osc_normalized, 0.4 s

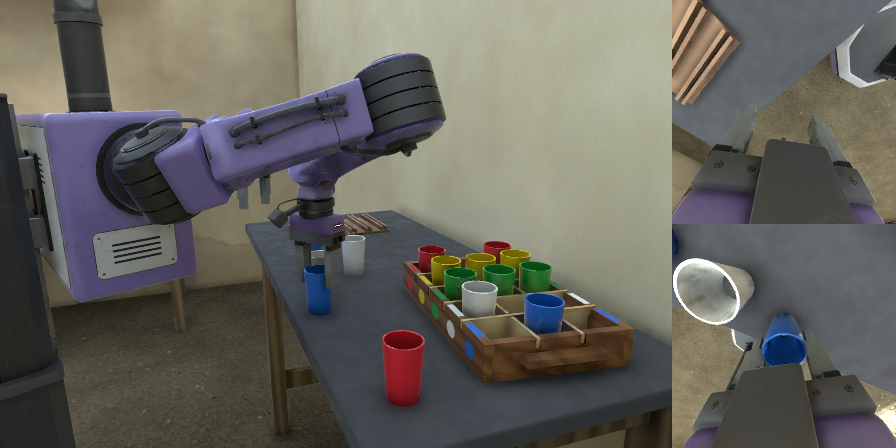R 371 -143 69, 0 0 -100, 26 -96 0, 54. L 512 333 129, 0 0 -100, -96 -26 0, 74. Base. Camera -138 -830 384, 61 75 -24, 77 -63 -3

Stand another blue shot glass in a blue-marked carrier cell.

[0.069, -0.270, 0.263, 0.000, 0.000, 0.000, -0.08, 0.000, 0.000, 0.000, 0.000, 0.000, 0.000, -0.58, 0.000, 0.000, 0.000]
